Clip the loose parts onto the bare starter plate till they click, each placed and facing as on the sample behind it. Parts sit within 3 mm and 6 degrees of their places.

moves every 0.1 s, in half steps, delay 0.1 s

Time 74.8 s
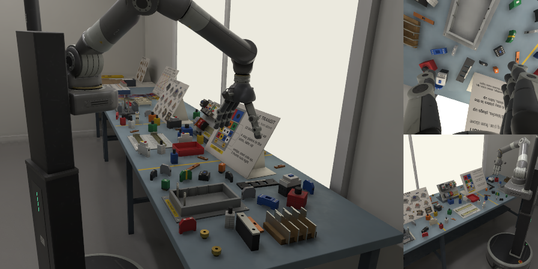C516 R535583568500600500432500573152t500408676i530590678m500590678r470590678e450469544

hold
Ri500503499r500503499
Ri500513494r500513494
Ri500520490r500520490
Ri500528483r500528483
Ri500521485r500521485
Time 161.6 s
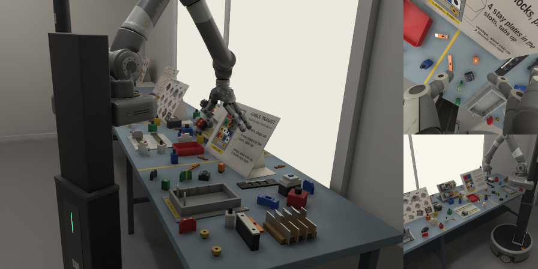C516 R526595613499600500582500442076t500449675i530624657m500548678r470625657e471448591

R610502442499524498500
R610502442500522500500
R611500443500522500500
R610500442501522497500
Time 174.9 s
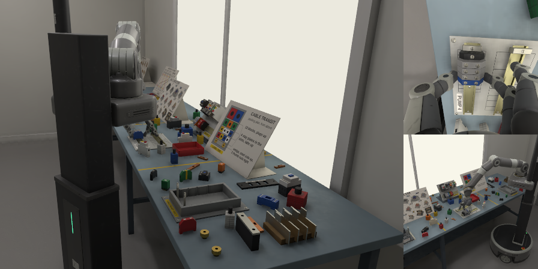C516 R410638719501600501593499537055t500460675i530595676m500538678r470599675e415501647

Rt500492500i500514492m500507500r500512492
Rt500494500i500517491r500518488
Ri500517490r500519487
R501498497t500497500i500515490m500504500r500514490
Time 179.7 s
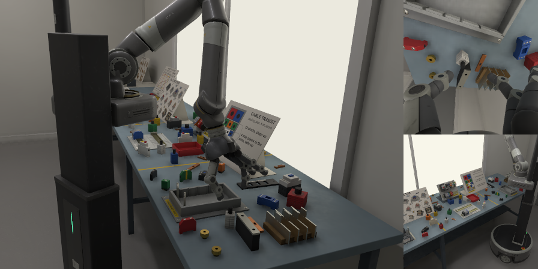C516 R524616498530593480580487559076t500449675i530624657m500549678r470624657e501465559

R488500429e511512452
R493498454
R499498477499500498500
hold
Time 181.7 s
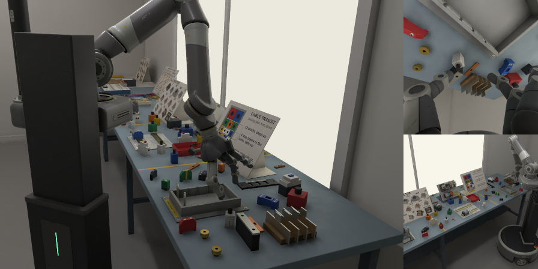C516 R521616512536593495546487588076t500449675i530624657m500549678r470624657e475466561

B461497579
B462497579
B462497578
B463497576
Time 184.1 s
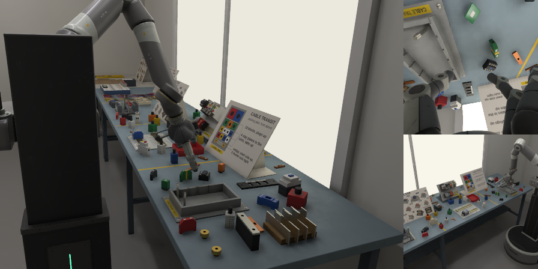C516 R488616571532593518482487597076t500449675i530624657m500549678r470624657e422466582

B565501505
B567501504
B566501503
B565501502
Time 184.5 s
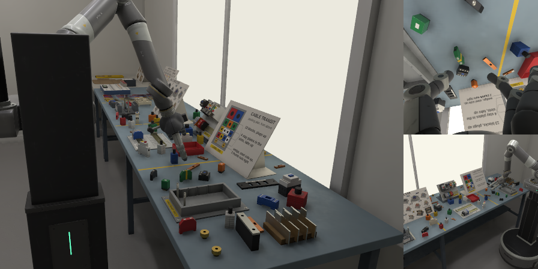C516 R476616599532593518481487597076t500449675i530624657m500549678r470624657e410466609

B562501501
B557501501
B551501500
B545501499
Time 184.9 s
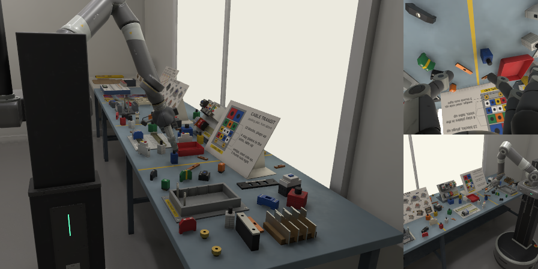C516 R466616623532593518481487597076t500449675i530624657m500549678r470624657e400467633

B537501498
B528501498
B519501498
B510501498
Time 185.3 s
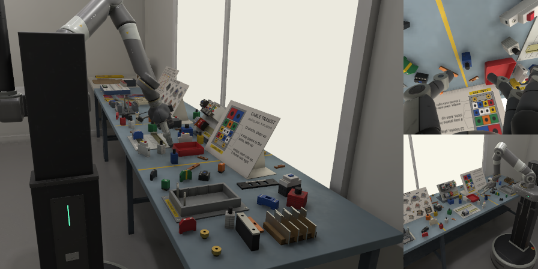C516 R461616636532593518481487597076t500449675i530624657m500549678r470624657e395467646

B504501496
B504500490
B508500482
B513500474
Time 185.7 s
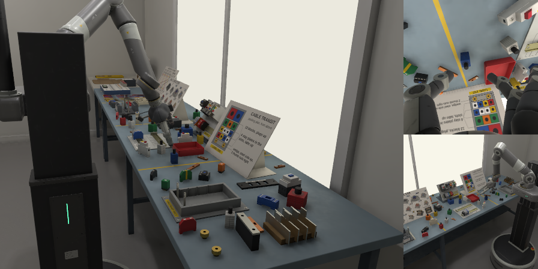C516 R462616635532593518484487598076t500449675i530624657m500549678r470624657e396467647

B518500465
R500500500 B521500456
R502500499 B525499448
B528499442
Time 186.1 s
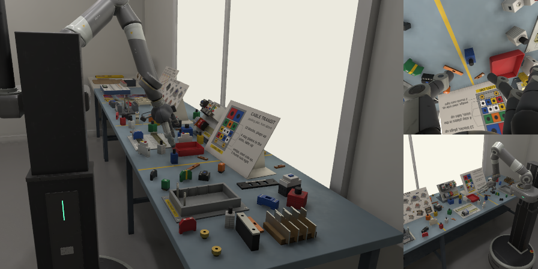C516 R467616631534593514496487599076t500449675i530624657m500549678r470624657e403467651

B531499437
B534498431
B537498424
R502500499500502500500 B538497422
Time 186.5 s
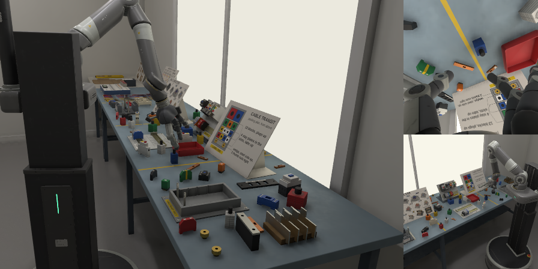C516 R474616623536593506516487598076t500449675i530624657m500549678r470624657e416467656

B539497420
B540497419
B540497419
B540497419
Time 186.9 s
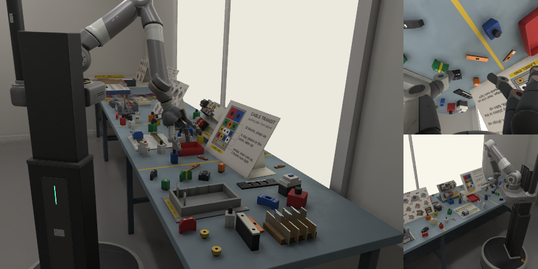C516 R481616611537593497541487590076t500449675i530624657m500549678r470624657e432466657

B539497421
B538497422
B537497426
B535497432
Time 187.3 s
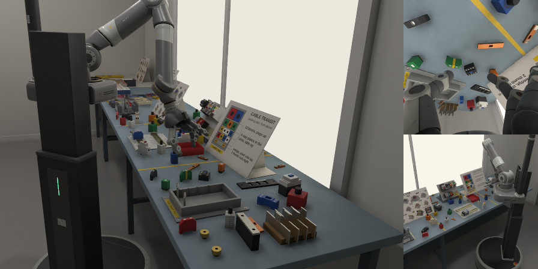C516 R483616598535593488561487578076t500449675i530624657m500549678r470624657e447466655

B532497438
B529497444
R500500500 B526498451
B522498459
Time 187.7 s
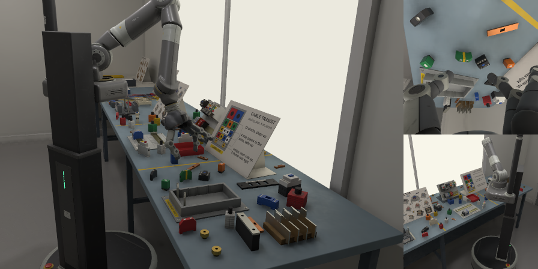C516 R484616589532593482574487566076t500449675i530624657m500549678r470624657e459466651

B518498465
R498500501 B514499472
B510499481
R500500500500498500500 B506499489
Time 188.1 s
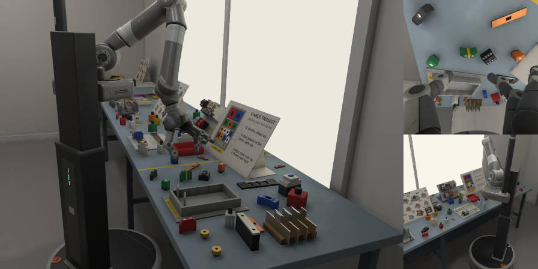C516 R484616585530593479580487559076t500449675i530624657m500549678r470624657e464467649

R500500500
hold
hold
hold
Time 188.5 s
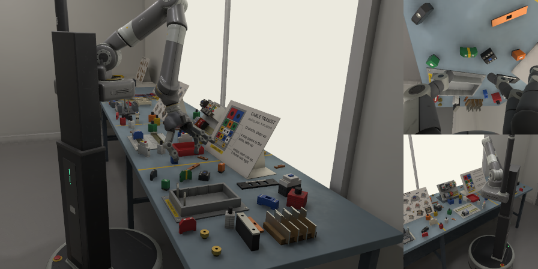C516 R484616584530593480580487559076t500449675i530624657m500549678r470624657e464467649

hold
B500500500
hold
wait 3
R499516503
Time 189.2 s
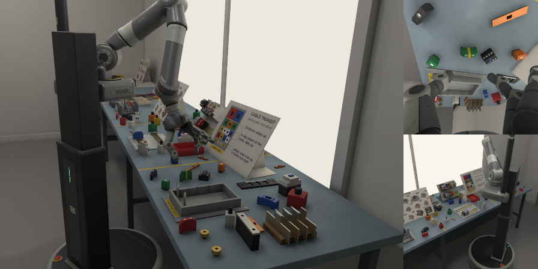C516 R484616584530593479580487559076t500449675i530624657m500549678r470624657e464467649

R499538506500498500500
R498558508500496500500
R500570510500494500500
R500572507
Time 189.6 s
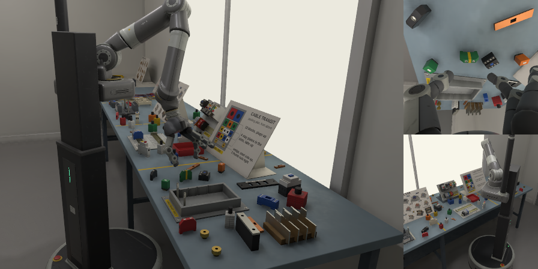C516 R483626586530593480578487561076t500449675i530624657m500549678r470624657e472478649

R499564506
R499550503
R498536501
R498518501
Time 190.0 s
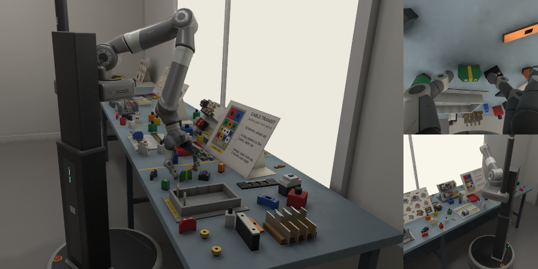C516 R483639587531593481578487562076t500449675i530624657m500549678r470624657e478491648

hold
R500500500500498500500
hold
hold
